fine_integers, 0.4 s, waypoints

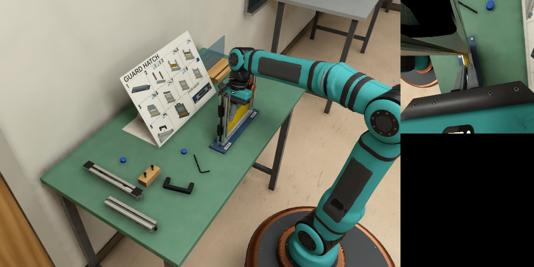R 506 -79 103, -1 32 -95, 100 3 0, 5. Camera 17 824 977, 41 -60 -68, -82 -57 0
50615,-7940,10321,-20069,-20737,-3317,495

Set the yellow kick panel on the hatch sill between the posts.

50661,-7948,10222,-20086,-20755,-3310,2995
